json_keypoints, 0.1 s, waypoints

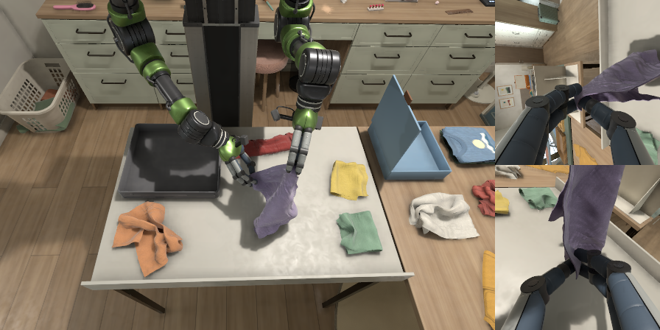R 388 89 121, 68 55 -49, 73 -58 36, 0, tips 0 -5 146, 12 4 148, -12 4 148. L 458 182 298, 82 -24 -53, -50 15 -85, 0, tips 0 6 146, 12 -3 148, -12 -3 147. Base. Camera 828 35 868, -55 5 -83, 4 100 3
{"right": {"points": [307.3, 22.5, 179.0, 381.0, 94.7, 116.9, 395.7, 83.2, 124.2], "thumb": [0.0, -5.1, 146.4], "index": [11.5, 4.0, 147.8], "middle": [-11.5, 4.3, 147.6]}, "left": {"points": [359.7, 210.0, 361.6, 452.7, 183.0, 290.0, 462.8, 180.0, 307.0], "thumb": [0.0, 5.6, 145.9], "index": [11.5, -2.7, 147.7], "middle": [-11.5, -3.2, 147.2]}, "base": [0.0, 0.0, 0.000]}

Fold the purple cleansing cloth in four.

{"right": {"points": [300.8, 10.9, 196.8, 380.6, 72.6, 130.9, 394.4, 62.3, 141.0], "thumb": [0.0, 12.9, 137.2], "index": [11.5, -11.6, 140.5], "middle": [-11.5, -10.0, 141.1]}, "left": {"points": [346.6, 222.5, 359.1, 440.0, 197.0, 287.6, 450.1, 194.2, 304.6], "thumb": [0.0, -11.5, 136.9], "index": [11.5, 11.4, 140.7], "middle": [-11.5, 10.6, 141.0]}, "base": [0.0, -0.1, 0.000]}
